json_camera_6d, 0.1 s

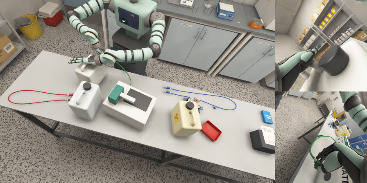R -254 -224 1046, -20 67 71, 89 42 -15, 9, tips 13 27 104, 20 49 106, 5 49 105. L -339 -152 880, -55 47 69, 83 22 51, 24, tips 43 -88 62, 23 -121 81, 4 -129 86. Base. Camera 853, 11 -52 -85
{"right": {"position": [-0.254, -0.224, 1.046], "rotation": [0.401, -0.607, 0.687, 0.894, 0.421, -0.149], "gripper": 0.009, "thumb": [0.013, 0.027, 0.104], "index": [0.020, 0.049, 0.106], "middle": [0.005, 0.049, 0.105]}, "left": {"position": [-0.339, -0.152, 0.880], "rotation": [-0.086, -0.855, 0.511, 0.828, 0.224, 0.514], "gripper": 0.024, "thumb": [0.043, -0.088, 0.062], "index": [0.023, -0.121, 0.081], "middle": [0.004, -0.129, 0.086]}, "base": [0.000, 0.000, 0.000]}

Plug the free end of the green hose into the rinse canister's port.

{"right": {"position": [-0.256, -0.222, 1.045], "rotation": [0.401, -0.609, 0.685, 0.895, 0.421, -0.149], "gripper": 0.000, "thumb": [0.015, 0.040, 0.100], "index": [0.018, 0.040, 0.104], "middle": [0.005, 0.043, 0.103]}, "left": {"position": [-0.342, -0.143, 0.889], "rotation": [-0.079, -0.860, 0.505, 0.824, 0.229, 0.519], "gripper": 0.024, "thumb": [0.043, -0.088, 0.063], "index": [0.023, -0.121, 0.081], "middle": [0.003, -0.129, 0.085]}, "base": [0.000, 0.000, 0.000]}
